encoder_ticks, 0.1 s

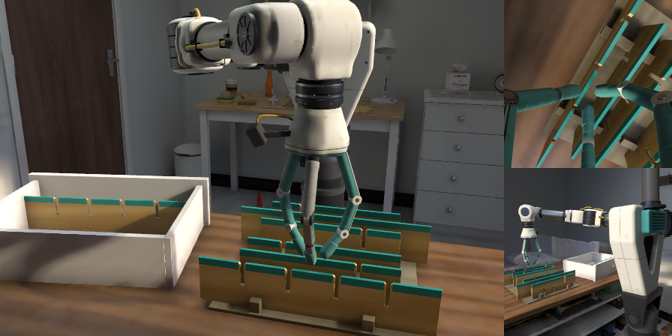R joints 98 4 -86 44 -91 95 42, 686 54 106, 0 0 -100, -100 3 0, 19, tips 0 -16 199, 13 8 199, -14 8 199. Torso joints 283. Camera 1285 119 409, -93 -24 -29, -25 97 0
3161,2097,1071,2552,1008,3128,2525,19,0,-16,199,13,8,199,-14,8,199,283

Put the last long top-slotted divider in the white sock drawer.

3159,2098,1070,2555,1007,3124,2526,19,0,-16,199,13,9,199,-14,8,199,283
